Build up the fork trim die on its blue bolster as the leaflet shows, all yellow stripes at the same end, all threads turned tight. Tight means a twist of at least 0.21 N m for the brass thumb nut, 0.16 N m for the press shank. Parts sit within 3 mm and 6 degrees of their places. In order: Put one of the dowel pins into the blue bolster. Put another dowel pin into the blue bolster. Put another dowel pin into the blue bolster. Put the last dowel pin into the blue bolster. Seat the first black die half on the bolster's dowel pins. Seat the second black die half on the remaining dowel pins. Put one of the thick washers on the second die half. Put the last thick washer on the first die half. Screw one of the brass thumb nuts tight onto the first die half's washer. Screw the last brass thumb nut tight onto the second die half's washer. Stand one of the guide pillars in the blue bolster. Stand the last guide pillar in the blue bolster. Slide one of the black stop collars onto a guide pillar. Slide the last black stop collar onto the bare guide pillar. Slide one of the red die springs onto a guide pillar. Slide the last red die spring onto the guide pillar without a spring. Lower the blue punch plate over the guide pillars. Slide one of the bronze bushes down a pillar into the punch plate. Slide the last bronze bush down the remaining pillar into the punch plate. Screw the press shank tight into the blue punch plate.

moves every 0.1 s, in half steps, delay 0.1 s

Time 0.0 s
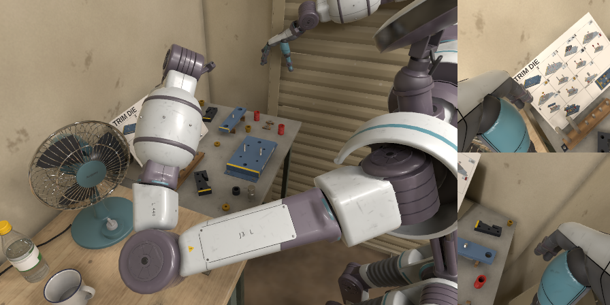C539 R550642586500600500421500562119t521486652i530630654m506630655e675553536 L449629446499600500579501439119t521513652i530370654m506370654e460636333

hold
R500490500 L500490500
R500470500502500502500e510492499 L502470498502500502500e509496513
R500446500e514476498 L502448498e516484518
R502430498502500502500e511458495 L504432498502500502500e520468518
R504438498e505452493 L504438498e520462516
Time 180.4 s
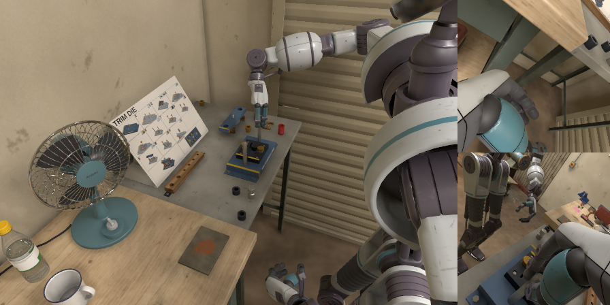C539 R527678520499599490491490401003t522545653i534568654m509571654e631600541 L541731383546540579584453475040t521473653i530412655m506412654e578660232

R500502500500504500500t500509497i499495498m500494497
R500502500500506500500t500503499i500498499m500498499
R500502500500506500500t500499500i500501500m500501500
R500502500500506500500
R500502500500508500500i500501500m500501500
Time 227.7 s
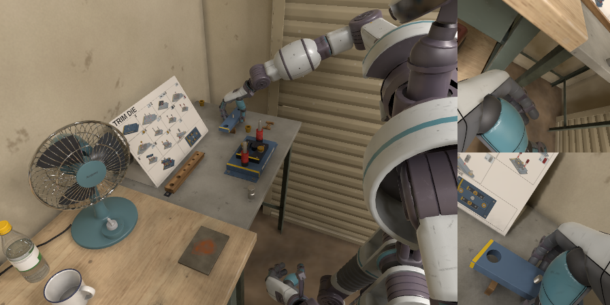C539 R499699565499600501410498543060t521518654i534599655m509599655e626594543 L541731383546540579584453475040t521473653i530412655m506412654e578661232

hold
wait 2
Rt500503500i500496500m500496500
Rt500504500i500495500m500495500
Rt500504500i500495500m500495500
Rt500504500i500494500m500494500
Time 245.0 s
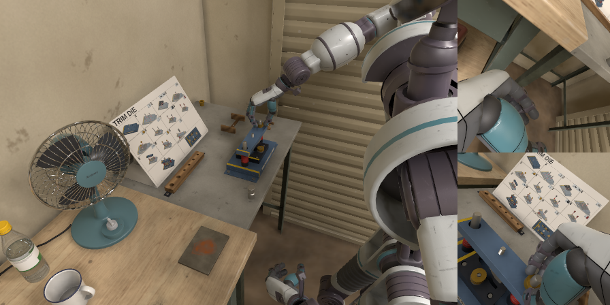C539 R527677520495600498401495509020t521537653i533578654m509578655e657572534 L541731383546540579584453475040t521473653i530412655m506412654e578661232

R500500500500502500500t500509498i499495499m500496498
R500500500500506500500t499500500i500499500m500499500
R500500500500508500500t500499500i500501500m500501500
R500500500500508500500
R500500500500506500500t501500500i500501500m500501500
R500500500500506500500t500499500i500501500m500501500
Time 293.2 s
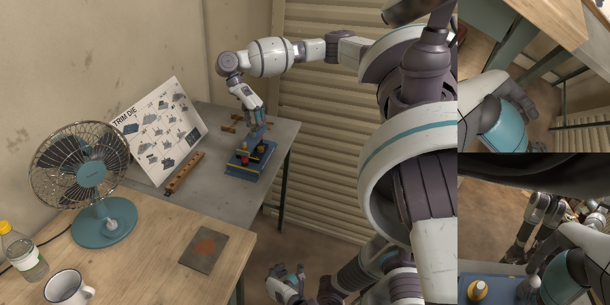C539 R517668501504600497551495414018t521539653i534578654m509578654e607607543 L541731383546540579584453475040t521473653i530412655m506412654e578661232

R504500500500610502500t502515496i499493498m500494498
R504498498500616502500
R504498498500614504500
R504498498499606506500
R504498496499596506500
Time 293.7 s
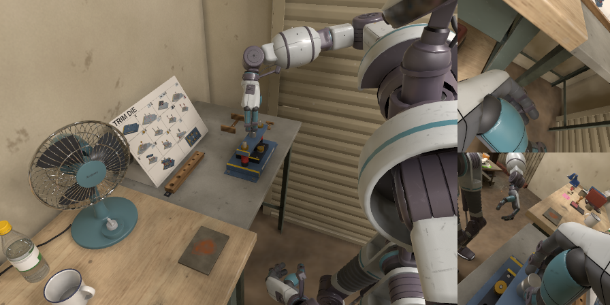C539 R518669502501600498458498409017t520539653i534578654m509577654e634588542 L541731383546540579584453475040t521473653i530412655m506412654e578661232

R502500496500580504500
R500500498500564504500e548460485
R500498498500556504500
R500498496500554504500
R500498496500552502500
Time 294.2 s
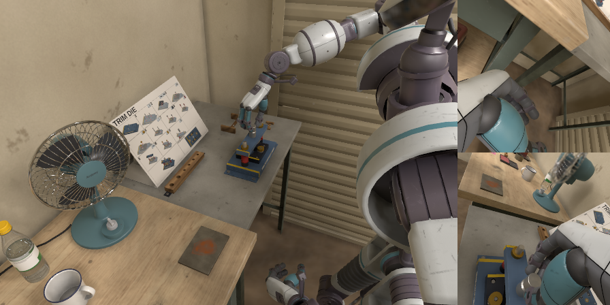C539 R518669502498600499412498453017t520540653i534578654m509578654e646577538 L541731383546540579584453475040t521473653i530412655m506412654e578662232

R498500496500550502500
R498500496500550502500
R500498496500550502500
R498500496500552502500t504515496
R498500496502558500500
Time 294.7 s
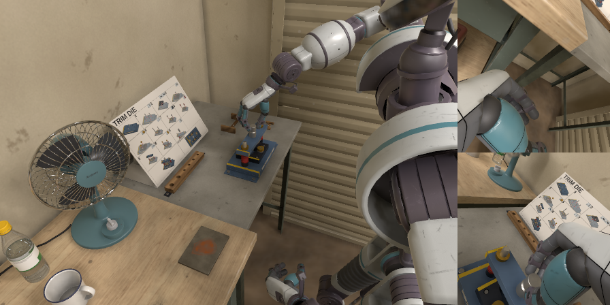C539 R518669501497600500400497496017t520540653i534578654m509578654e648576538 L541731383546540579584453475040t521473653i530412655m506412654e578662232

R498500496502562500500
R496498498502544502500
hold
hold
hold
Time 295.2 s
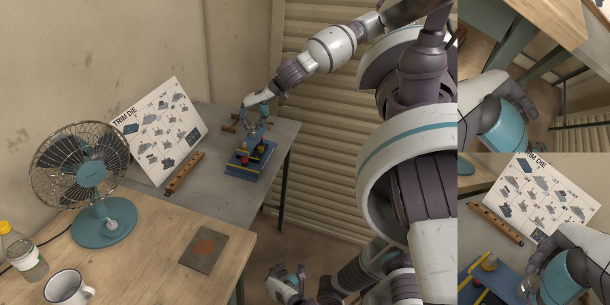C539 R518669501497600501405497531017t521540653i534578654m509578654e645579539 L541731383546540579584453475040t521473653i530412655m506412654e578662232

R498500498500496500500t502508498i499496499m500496499
R498498498500494500500t500501500i500499500m500499500
R498498498500490500500t500499500i500501500m500501500
R498500498500482500500
R500500498500464500500t500500499i500501500m500502500
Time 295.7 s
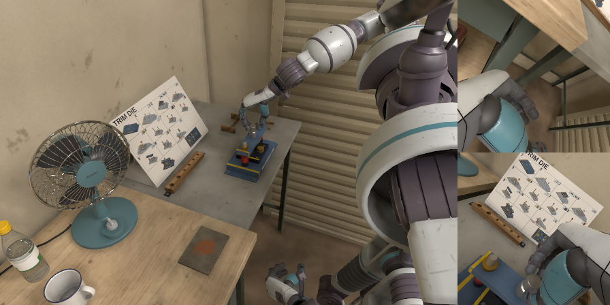C539 R518669501497600501403497525020t520537653i534578654m509578654e646578538 L541731383546540579584453475040t521473653i530412655m506412654e578662232

R500500498500450500500t500500499i500502500
R500500502500444500500t500498500i500503500m500503500
R500500504500446500500i500501500
R500500504498450500500m500502499
R500500502498452500500t501498500m500500499
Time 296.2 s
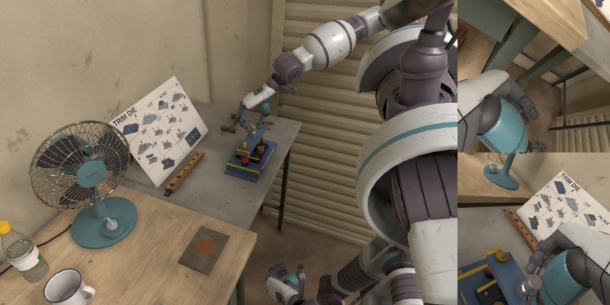C539 R518669501497600501402497482025t520536653i534581654m509582654e647574538 L541731383546540579584453475040t521473653i530412655m506412654e578662232

R498500502498450500500i500501500m500500501
R498500502498446500500
R498500502498444500500
R500500502498442498500
R500500500498438498500m500500499
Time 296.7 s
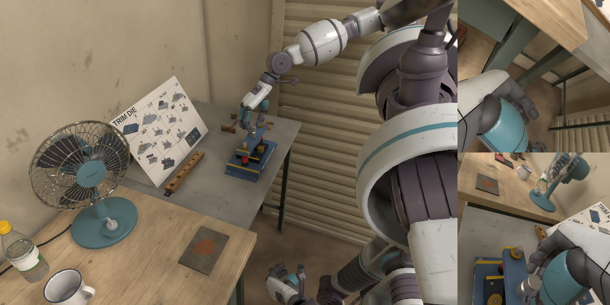C539 R518669501497600498421497439027t521534653i534581654m509582655e642580540 L541731383546540579584453475040t521473653i530412655m506412654e578662232

R500500500500420498500
R498500502500402498500
R496502502498390496500e393590516
R496502502498386496500i500501500
R496498502500384496500
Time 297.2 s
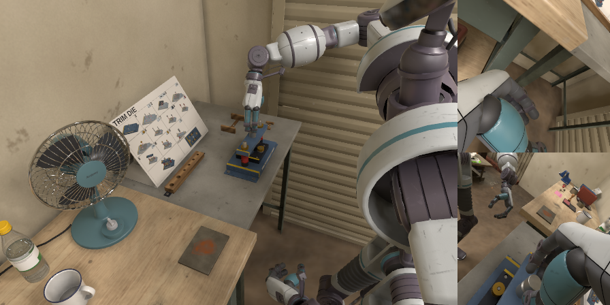C539 R518668501499600495490495401027t521534653i534582654m509582654e622598543 L541731383546540579585453475040t521473653i530412655m506412654e578661232

R498506498503384494500
R496500498504398496500
R498498500504416496500
R500498500505450495500
R500500500505480495500
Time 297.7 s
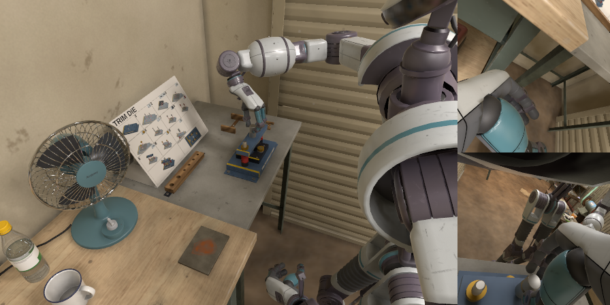C539 R517668501502600496570495428028t521534653i534582654m509582654e600611542 L541731383546540579584453475040t521473653i530412655m506412654e578661232

hold
hold
R500500500500502500500m500499500
R500500500500506500500t500504500i500497500m500496500
R500500502500512500500
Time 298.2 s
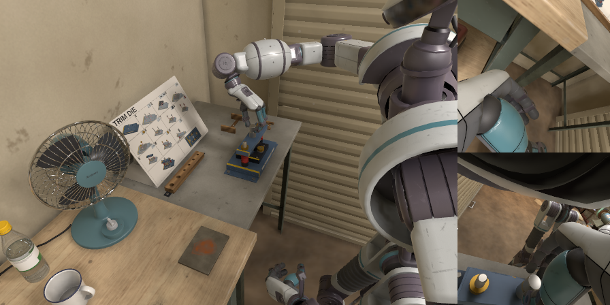C539 R517668501504600497572495430027t521534653i534582654m509582654e599611541 L541731383546540579584453475040t521473653i530412655m506412654e578661232

R502500502500518500500i500496500m500496500
R502500502500540500500t500498500i500496500m500497500
R502500500500564500500t501501500i500501500m500499500e559466509
R504500500500588502500t501507499i499499500m500498499
R504500500500606502500t501513497i499496499m499495498
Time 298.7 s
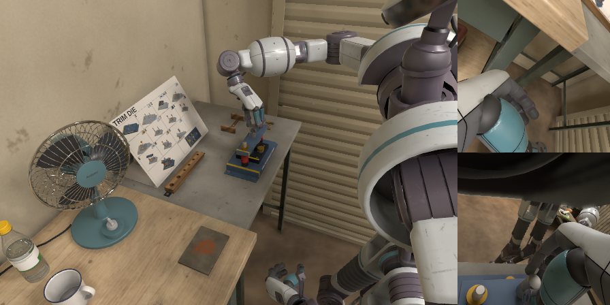C539 R517669501503600497534496406021t521537653i534579654m509578654e610606543 L541731383546540579584453475040t521473653i530412655m506412654e578661232

R506500501500614502500t502515496i499494498m499494497
R506498501500614504500
R504498498500610504500t503515496i499494498m500493497
R502498498500604504500m500493498
R502498498499588506500
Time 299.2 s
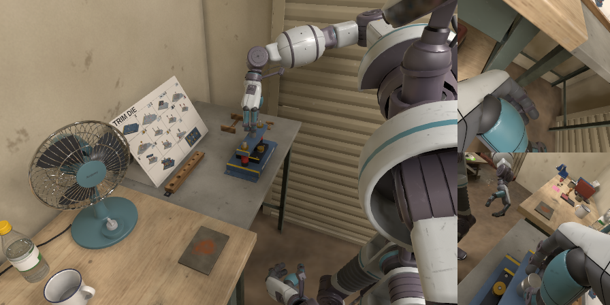C539 R518669502501600498448499415018t520539653i533578654m509577653e637586541 L541731383546540579584453475040t521473653i530412655m506412654e578661232

R502498498499570506500
R502498496500556504500
R502498496500552504500
R500498496500552504500e521474490
R500498496500550502500
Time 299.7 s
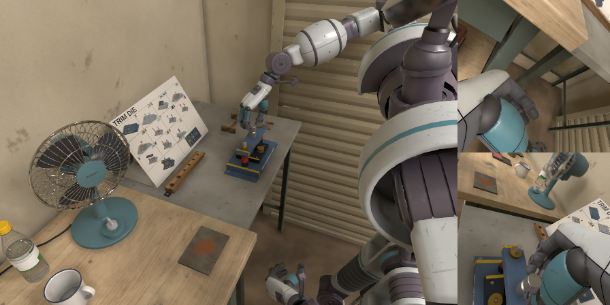C539 R518669502498600499409498458017t521539653i533578654m509577654e646575538 L541731383546540579584453475040t521473653i530412655m506412654e578661232

R500498496500548502500
R500498496500548502500e511504495
R500498496500550502500
R500498496502554500500
R498498496502560500500
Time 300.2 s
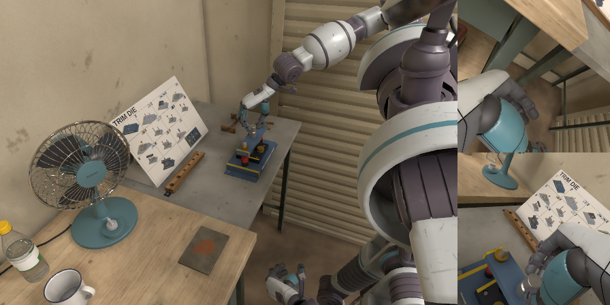C539 R518669502497600500400497501017t521539653i533578654m509577654e647576538 L541731383546540579584453475040t521473653i530412655m506412654e578662232

R496498498502554502500
R498498498502532502500
hold
hold
R498498498500496500500t502511497m500494498
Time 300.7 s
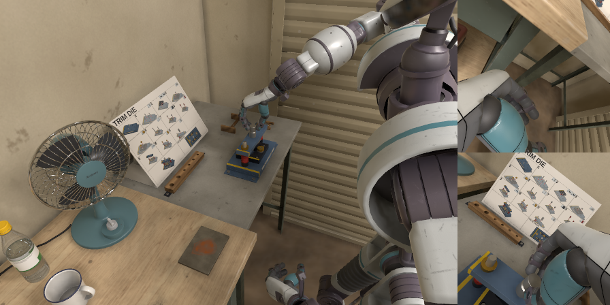C539 R518669501497600502405496531017t521539653i533578654m509577654e645579539 L541731383546540579584453475040t521473653i530412655m506412654e578662232

R498498498500492500500t501504499i500498499m500498499
R498498498500488500500t500499500i500501500m500501500
R498498498500482500500
R500498498500466500500i500501500m500501500
R500500498500450500500t500500499i500502500m500501500
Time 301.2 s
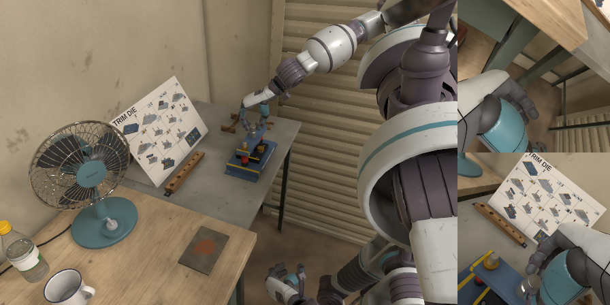C539 R518669501497600501402497520021t521537653i533579654m509578654e646577538 L541731383546540579584453475040t521473653i530412655m506412654e578662232

R500500500500444500500t500499500i500503500m500502500
R500500502500448500500t500498500i500501500
R500500504498450500500i500499500m500501499
R500500504498452500500
R500500504498452500500i500500501m500501500
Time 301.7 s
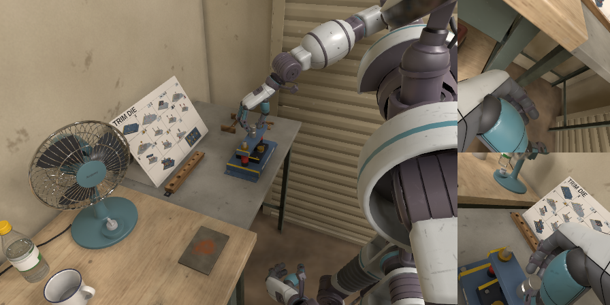C539 R518669501497600500404497473024t521535653i534580654m509580654e646575538 L541731383546540579584453475040t521473653i530412655m506412654e578662232

R500500502500448500500t500499500i500501500
R500500502500444500500i500502500m500501500
R498500500498442498500t501499500m500501500
R498500500498438498500
R500502500498422498500
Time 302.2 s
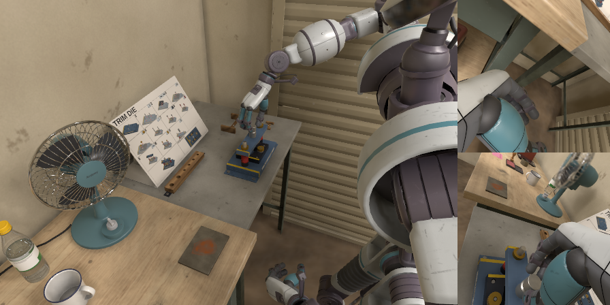C539 R518669501497600498427497431027t521534653i534582654m509582654e640582540 L541731383546540579584453475040t521473653i530412655m506412654e578662232

R500502502500404496500
R498502502500390496500
R496500502500386496500
R496502500501384494500e375588502
R496500500503384494500
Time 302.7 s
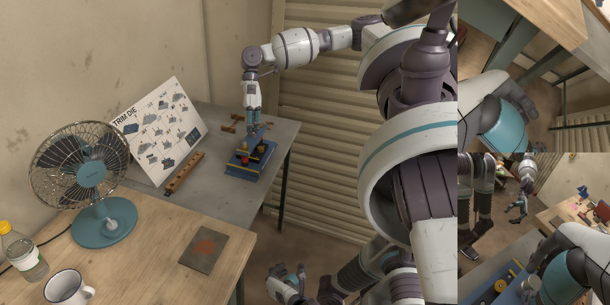C539 R518669501499600495508495400027t521534653i534582654m509582654e617603543 L541731384546540579584453475040t521473653i530412655m506412654e578662232

R496498500503396494500
R500502498503414494500
R500500500504446496500
R500500500504478496500
hold
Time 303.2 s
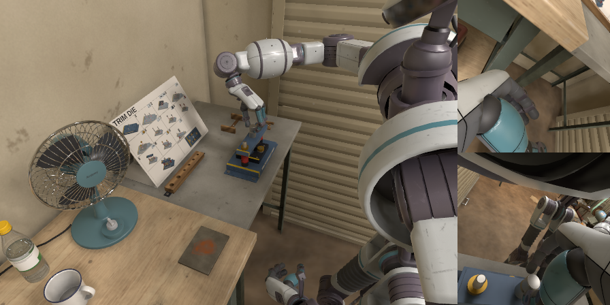C539 R517669501503600496572495431027t522534653i534582654m509582654e599612541 L541731383546540579584453475040t521473653i530412655m506412654e578661232

R502500500
hold
hold
R500500500500502500500t500502500i500499500m500498500
R500500500500506500500t500504500i500497500m500496500
R500500502500512500500
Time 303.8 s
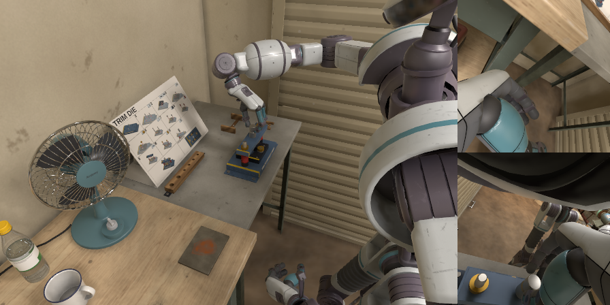C539 R517668501504600497572495430025t522535653i534581654m509581654e599612541 L541731383546540579584453475040t521473653i530412655m506412654e578661232

R500500502500518500500t500503500i500497500m500496500
R502500500500540500500t500498500i500497500
R502502500502564500500t501504499i500499500m500499499
R504500502500588500500t501509498i499498499m500498499e587450510
R504500502500606502500t502514497i499497499m500496498
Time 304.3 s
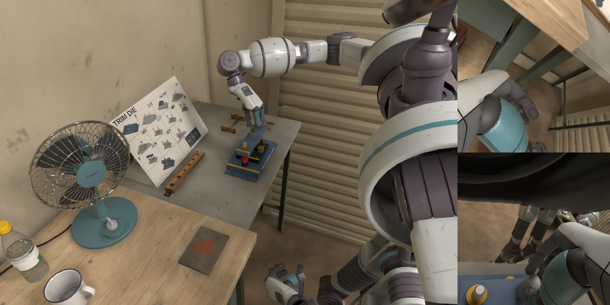C539 R517669501504600498542496410020t521537653i534578654m509578654e610607542 L541731383546540579584453475040t521473653i530412655m506412654e578661232

R504500500500614504500t502514496i499495498m500495498
R506498499500614504500i499494498
R504498498498610504500t502513496i499493498m500493498
R502498498500604504500
R502498498499588506500
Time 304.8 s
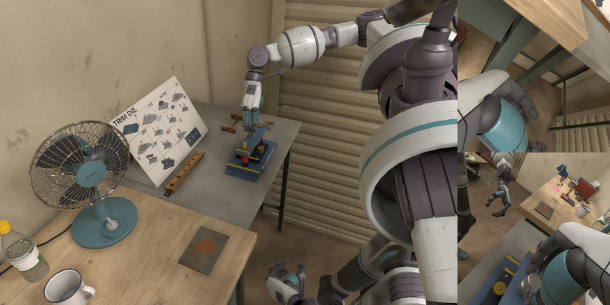C539 R518669502501600498448498415017t521539652i533578654m509577654e637586541 L541731383546540579584453475040t521473653i530412655m506412654e578661232

R502498496499568506500
R502498496500556504500
R500498496500554502500
R500498496500552502500
R500498496500550504500e519482492
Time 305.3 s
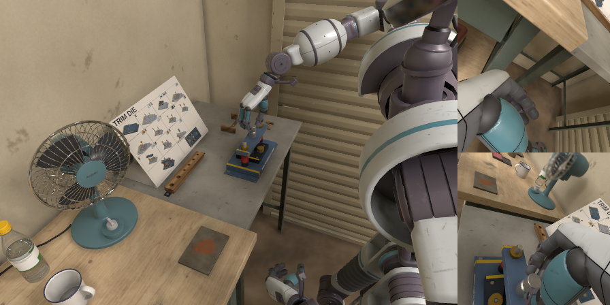C539 R518669502499600499409498458017t521539652i533577654m509576654e645575538 L541731383546540579584453475040t521473653i530412655m506412654e578661232

R500498496500548502500
R500498496500548502500
R500498496502548502500
R500498496502554500500
R498500496502562500500
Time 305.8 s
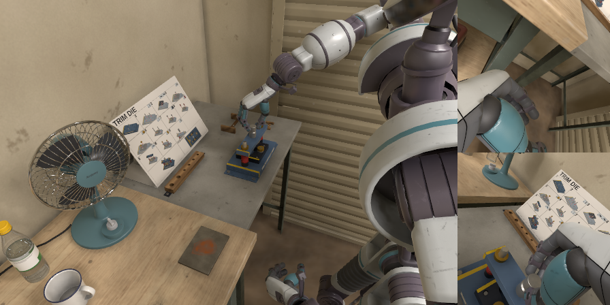C539 R518669501497600500400497500017t521539652i533577654m509577654e647575538 L541731383546540579584453475040t521473653i530412655m506412654e578661232

R498498498502554502500
R498498498502530502500
Rt504514496
hold
hold
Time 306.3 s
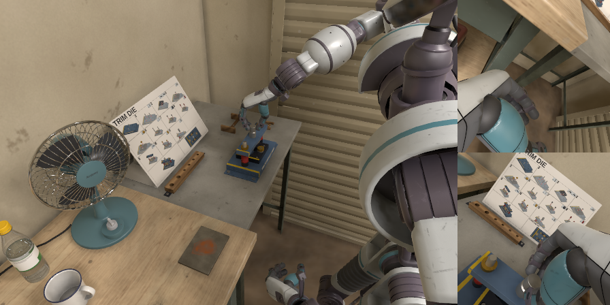C539 R518669501497600502405497530017t521539652i533577654m509576654e644578539 L541731383546540579584453475040t521473653i530412655m506412654e578661232

R498498498500498500500t502508498i500497499m500497498
R498498498500494500500t500501500i500499500m500499500
R498498498500488500500t500499500i500501500m500501500
R500498496500482500500
R500500496500464500500t500500499i500501500m500501500
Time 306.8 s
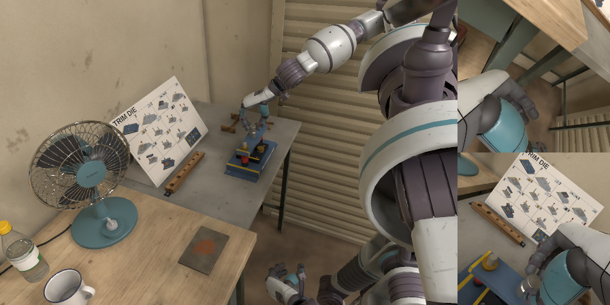C539 R518669501497600501403497525020t521537653i534578654m509577654e645577539 L541731383546540579584453475040t521473653i530412655m506412654e578661232

R500500498500448500500t500499500i500502500m500501500
R500500502500444500500t500499500m500501500
R500498502498446500500i500501500
R500498502498450500500i500499500m500501499
R500500502498452500500i500499500m500500499
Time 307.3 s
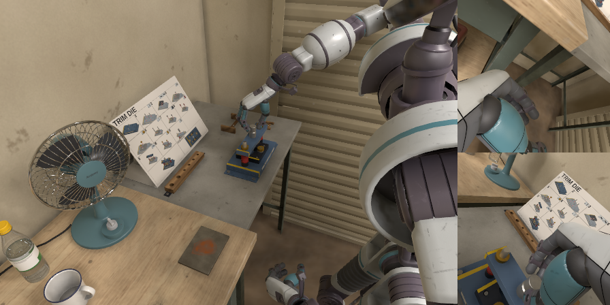C539 R518669501497600500402497481024t521536653i533580654m509580654e646573538 L541731383546540579584453475040t521473653i530412655m506412654e578661232

R500502504498452500500
R500500504500448500500
R500500502500444500500
R500500500498442498500i500501500m500501500
R498500500498438498500t500499500m500502500
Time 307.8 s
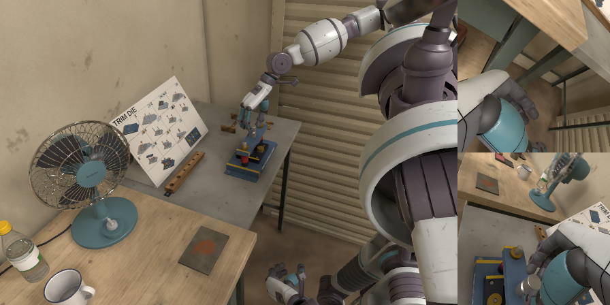C539 R518669501497600499421497439023t521536653i533579654m509580654e642579540 L541731383546540579584453475040t521473653i530412655m506412654e578661232

R498502502498418498500i500502501m500502501
R498502502498398496500
R498500502500386496500e394606514
R498502500500384496500t500499501
R496500500502384496500i500501500
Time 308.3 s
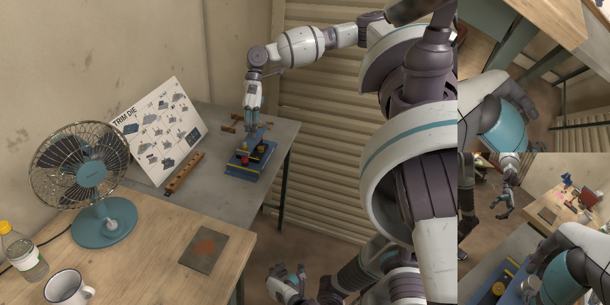C539 R518669501499600495502495400027t521534653i533581655m509582654e622600543 L541731384546540579584453475040t521473653i530412655m506412654e578661232

R496500500503386494500e374578493
R498498500505400495500
R498500500505420495500
R500500500505452495500
hold
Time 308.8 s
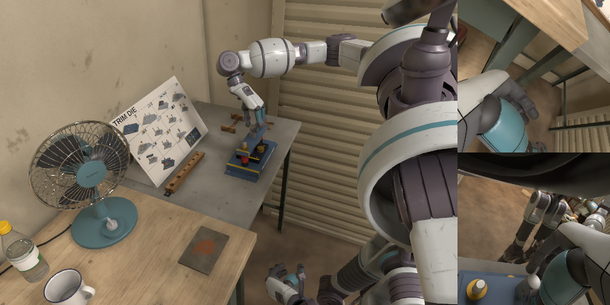C539 R517669501502600496570495429028t521534653i534582655m509582654e600613541 L541731383546540579584453475040t521473653i530412655m506412654e578661232

hold
R502500500
Rt500503500i500497500m500498500
R500500500500502500500t500506500i500494500m500495500
R500502500500506500500m500495500
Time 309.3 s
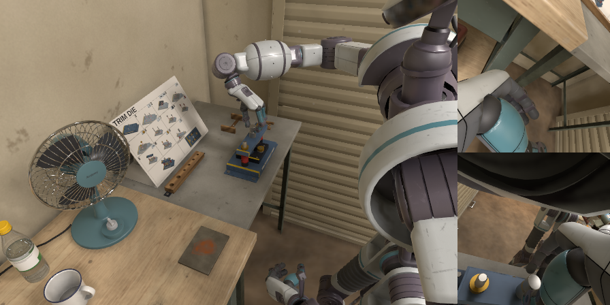C539 R517669501504600497572495431025t521535654i534581655m509581655e599614541 L541731383546540579584453475040t521473653i530412655m506412654e578661232

R502500502500512500500t501503499i500499499m500499499
R502500500500518500500t501508497i499497498m500498498
R502502500500540500500t502514496i499495498m500496498
R502500500500564500500t502515496i499494499m499494498
R504500500500588502500
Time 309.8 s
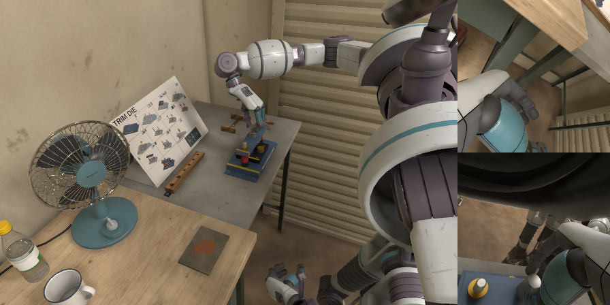C539 R517669501504600497555496417018t521539653i533578654m509578654e606611542 L541731383546540579584453475040t521473653i530412655m506412654e578661232

R504500498500606502500t502515496i499493498m500494498
R504500498500614502500
R504500498500616504500
R502500498500610504500
R502500498500604504500
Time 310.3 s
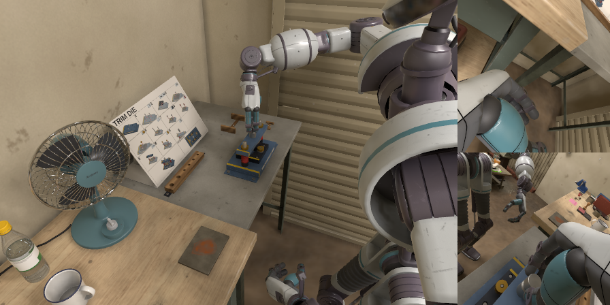C539 R518669501501600498464498407017t520539653i534576654m509577654e633591542 L541731383546540579584453475040t521473653i530412655m506412654e578661232

R502500498499588506500
R502500498499568506500e550440484
R500500498500556504500t504516495
R500500498500552504500
R500500496500552502500
